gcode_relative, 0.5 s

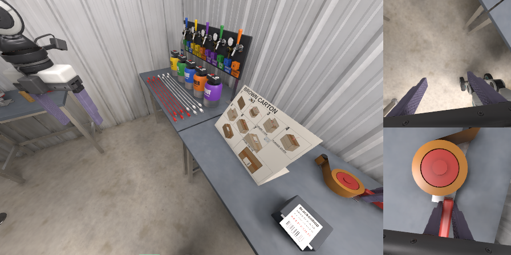R 316 -736 782, 14 10 -99, 57 -82 0, 22. L 459 359 1083, 0 0 -100, 0 -100 0, 100. Base. Head 0 46. Camera 151 0 1364, 70 0 -72, 0 -100 0

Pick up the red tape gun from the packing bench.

T1 G91 G1 X0.3 Y0.0 Z127.8 A0.0 B0.0 C0.0 S0.0
T2 G91 G1 X29.5 Y-123.7 Z0.6 A-7.5 B-15.5 C-19.6 S99.7
